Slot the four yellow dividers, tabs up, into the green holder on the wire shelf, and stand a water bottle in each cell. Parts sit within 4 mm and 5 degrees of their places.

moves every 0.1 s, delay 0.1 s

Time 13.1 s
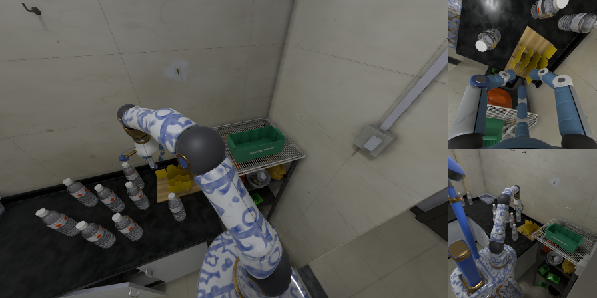C544 R427624367496599514472486595028t500478646i519511646m481511646e488551304 E486544

hold
hold
hold
hold
hold
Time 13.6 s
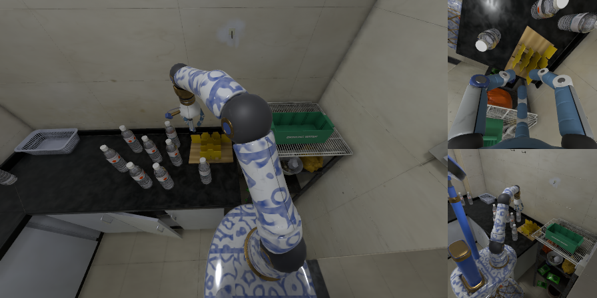C551 R461621381499599514495486599028t500478646i519511646m481511646e506549305 E500552

hold
R502504505
R504511511
R508521520501500500500
R512528529502500500500
R515534535503500500500
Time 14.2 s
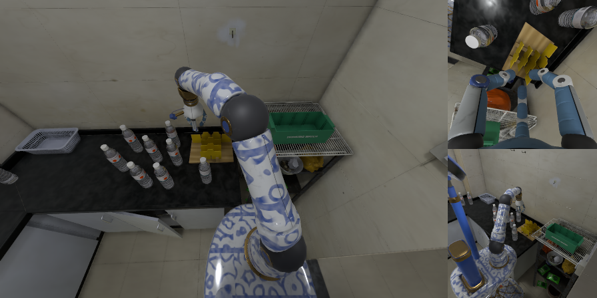C551 R464629389500599515495485599028t500478646i519511646m481511646e506553311 E500552

R515538538503500500500
R515539539503500501500
R516540539504501501500
R516539539505500500500
R516538539504500500500
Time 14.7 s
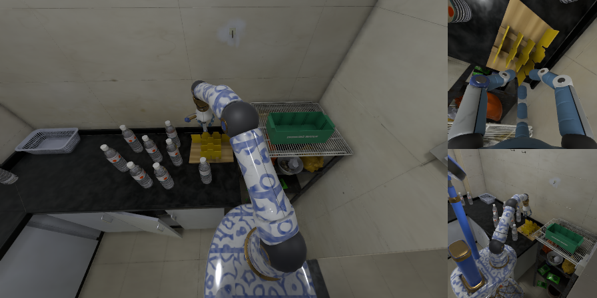C551 R471647407499598519496481598028t500478646i519511646m481511646e505565322 E500552

R515539539504500501500
R515539540504500501500
R514536537504500500500
R513533533503500500500
R509524524
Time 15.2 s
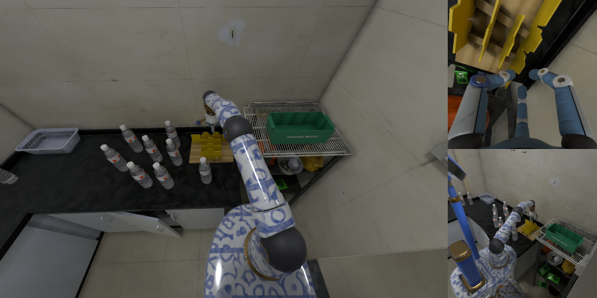C551 R480669429499597525496475597028t500478646i519511646m481511646e507593338 E500552

R506515516
R502507508
hold
hold
hold
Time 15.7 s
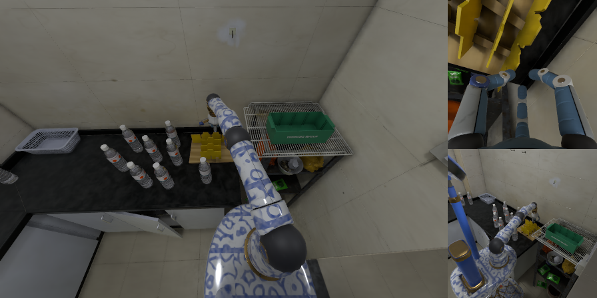C551 R482673433499597526496474597028t500478646i519511646m481511646e507603340 E500552

hold
R499505499
R498512498501501500500
R498518498
R498520498
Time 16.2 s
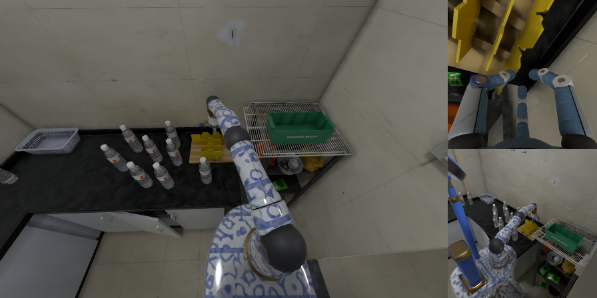C551 R481677432499596526497474596028t500478646i519511646m481511646e507603340 E500552

R499519499
R500515500
R501508500
hold
R500499500
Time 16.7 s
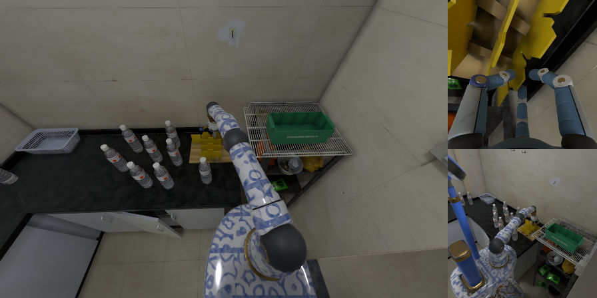C551 R481684432499596526497474596028t500478646i519511646m481511646e506606340 E500552

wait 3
Rt500505500i496498500m504498500
hold
Ri496498500m504498500
Rt500505500i496497500m504498500
Ri496497500m504498500
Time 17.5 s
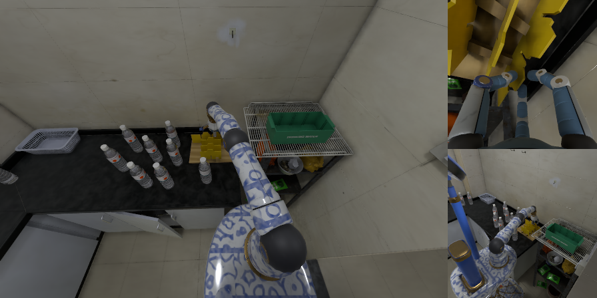C551 R481684432499596526497474596020t500482646i516509647m484509647e506606340 E500552

Rt500504500i496497500m504498500
Rt500505500i495498500m505497500
Ri495498500m505497500
Rt500501500i495497500m505497500
Rt500499499i495496499m505497499
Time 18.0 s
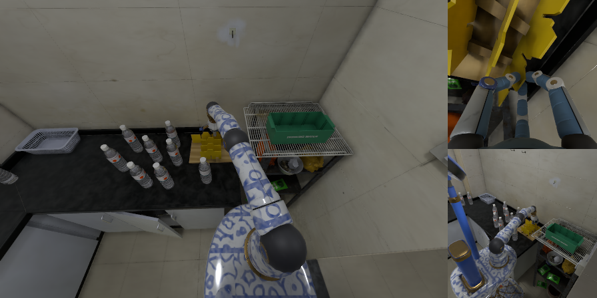C551 R481684432499596526497474596008t500488647i510506647m490506647e506606340 E500552

Ri494496499m506496499
Rt500509496i491494494m510494494
Rt500522488i476486480m524486480
Rt500533478i465480463m535480463
R500496500t500533475i464479459m536479459
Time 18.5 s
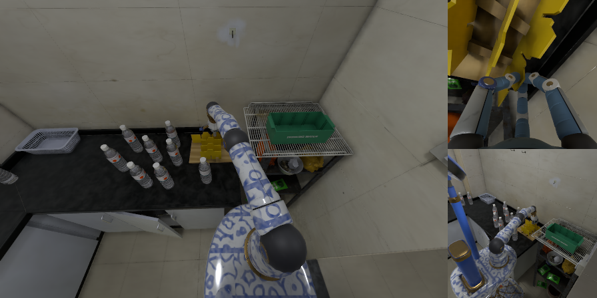C551 R481684432499596526497474596001t500488646i506504646m494504646e506606340 E500552

R500491500t500532476i464479460m535479460
R500483500m535478461
R500474500t500531477
R500464499
R500454496499500501500
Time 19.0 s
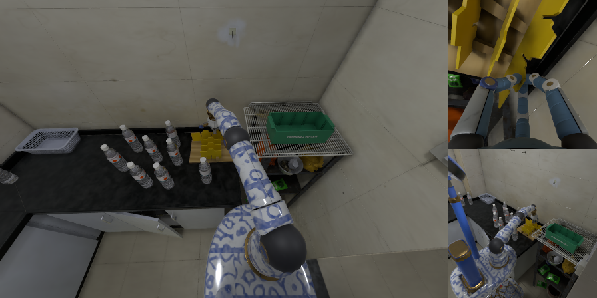C551 R481677432499596526497474596000t500491645i505504646m495504645e507602340 E500552

R500448492i465479461
R500447488
R500447484499500500500
R501448481498501500500t500527480m535480462
R503450479498501500500i465480462
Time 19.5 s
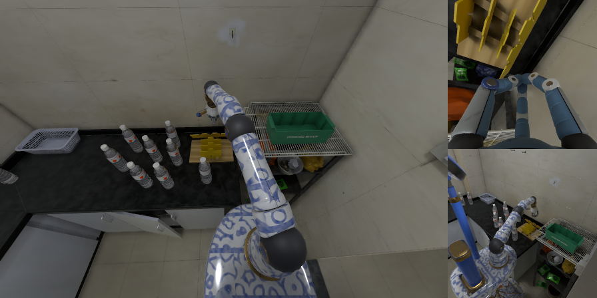C551 R481651427498597526497474597000t500494643i505502645m495503645e508583335 E500552

R504451476498500500500t500498503i499500501m501499501
R507452474498500500500
R511453474497500500500t500500502i498500501
R517455474497501500500t500504500
R522458475497501501500t500503498i494497497m506497497
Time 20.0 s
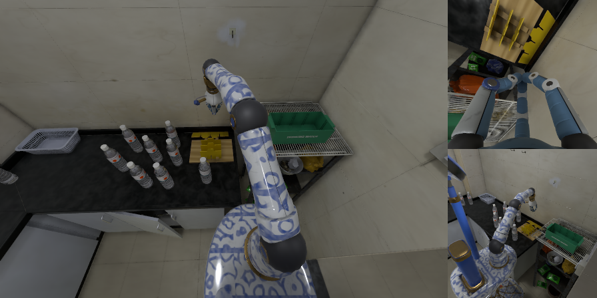C551 R484623413498597523498477597000t500491647i507504648m493504648e513560321 E500552

R519470482t500504498i493496496m507496496
R510487493i493496496
hold
hold
hold
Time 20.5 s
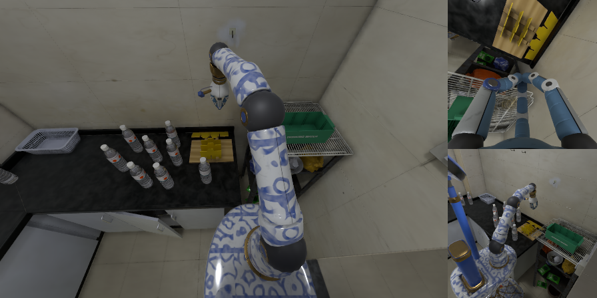C551 R490613407498598521499479598000t500492647i506503648m494503647e517555317 E500552

hold
R500500500 B500505501
B501515502
B502527503
B503536504
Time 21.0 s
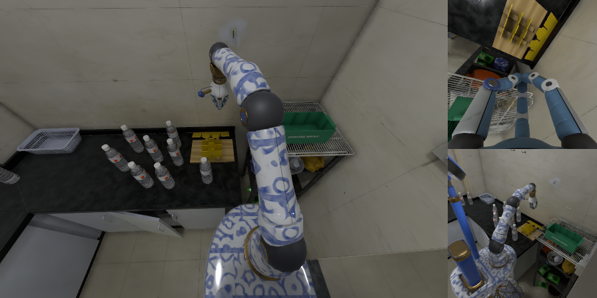C551 R490613407497598520499479598000t500492647i506503648m494503647e516555317 E500552

B503543504
B503547505
B503547505
Ri494496496 B503543505
B503538504
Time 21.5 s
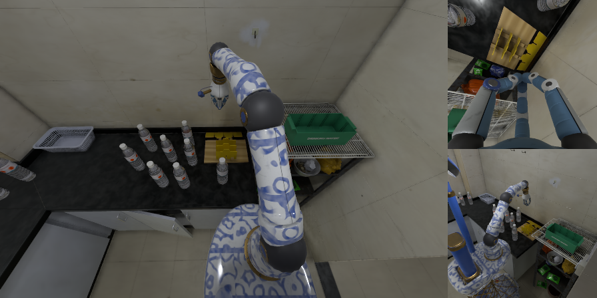C551 R490613407498598520499480598000t500492647i506503648m494503647e517555317 E500552

B502530503
B501519502
hold
Rm506496497
hold
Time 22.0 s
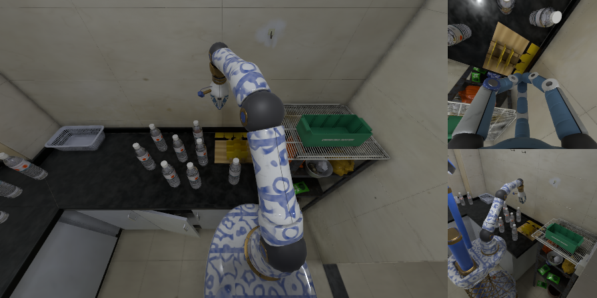C551 R490613407498598520499479598000t500492647i507503647m494503647e517555317 E500552

hold
R500501500
R502506503t500501499i498499498m502498498
R504513506501500500500t500490500i508505499m492504499
R508525512502500500500t500480500i518511499m481510499
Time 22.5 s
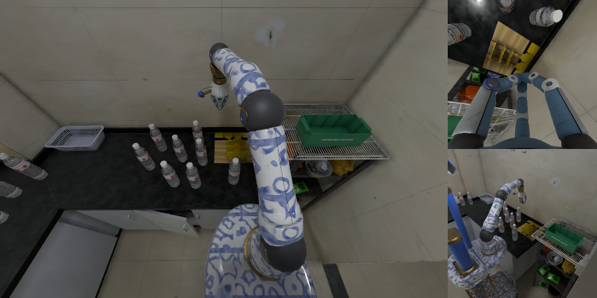C551 R491614408498598521499479598000t500492647i507503647m494503648e516555318 E500552

R511535517503501500500t500479500i520512500m479512500
R514544521504501499500
R514548522505500499500m492505500
R515549523505500500500
R515549523504501500500i500501500m500501500
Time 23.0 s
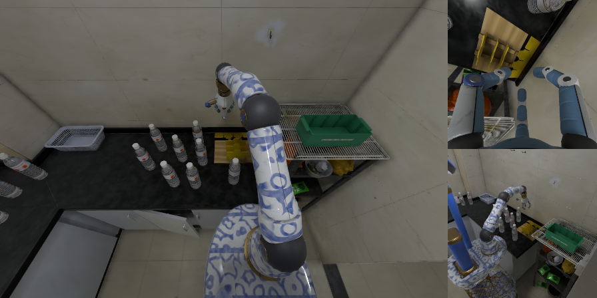C551 R496633417499597526499474597045t500469647i527515647m473515647e518561323 E500552

R515550524504501500500
R515549525
R515548525503500499500
R515549526504500499500
R515549526
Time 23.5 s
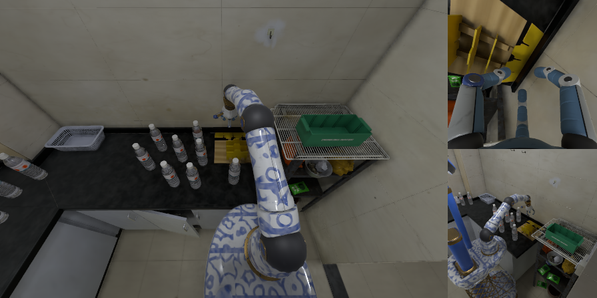C551 R505662431500595531500469595046t500469647i527516647m473516647e519581336 E500552

R515548525503500500500
R514547521503501500500
R513543515503501500500
R510532507
R507520502502500500500
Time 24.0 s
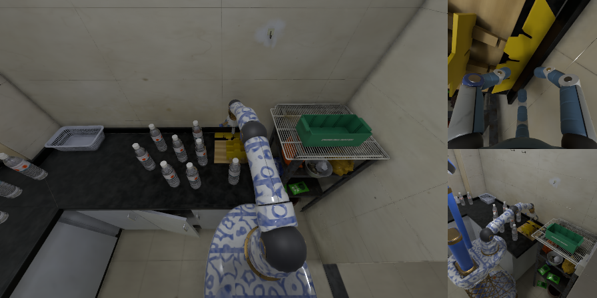C551 R512686442500594534501466594046t500469647i527516647m473516647e522603343 E500552

R502509500
hold
R500500500
hold
hold
hold
